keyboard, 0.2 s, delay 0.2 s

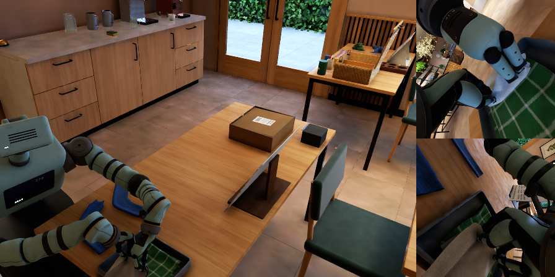R -247 901 766, 13 98 -18, 57 8 82, 0, tips 13 31 104, 17 44 103, 3 42 107. L -190 902 722, 13 98 -18, 55 8 83, 0, tips 15 -30 105, 18 -41 105, 4 -40 105. Base. Camera 968, 1 50 87, 100 -2 0

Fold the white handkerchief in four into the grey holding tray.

R> d7 f5 w10 k1 j1 L> d7 f5 w10 k1 j1
